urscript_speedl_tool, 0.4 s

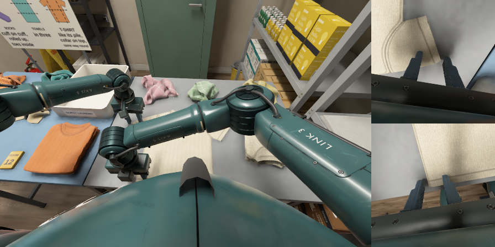R -160 503 180, 0 100 0, 100 0 -4, 36. L -221 504 421, 0 100 0, -100 0 6, 40. Base. Head 3 51. Camera 1351, 0 78 63, 100 0 0

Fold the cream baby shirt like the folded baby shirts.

speedl(in_tool([-0.001, 0.004, 0.039, 0.00, 0.00, 0.00]), a=5) # right
rq_move(171) # right
speedl(in_tool([0.000, -0.003, 0.038, 0.00, 0.00, 0.00]), a=5) # left
rq_move(162) # left
set_base([0.000, 0.000, 0.000])
set_head([0.00, 0.00])
